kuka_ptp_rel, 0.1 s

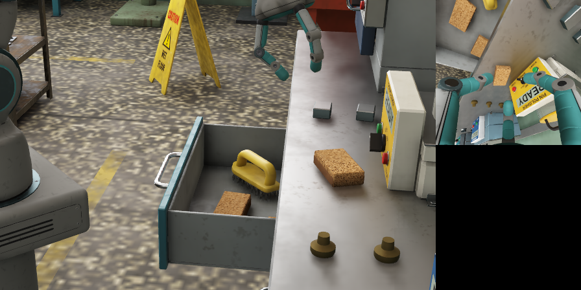R joints -12 19 25 70 -28 69 66, 674 -48 999, 10 -42 -90, 71 -60 36, 68, tips 0 -44 179, 38 22 179, -38 22 179. Camera -320 -1046 1444, 56 72 -41, 79 -61 1

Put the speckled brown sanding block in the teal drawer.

PTP_REL {A1 1.00, A2 2.78, A3 -0.23, A4 -1.53, A5 -1.85, A6 1.39, A7 -1.99}
GRIP(68.2)
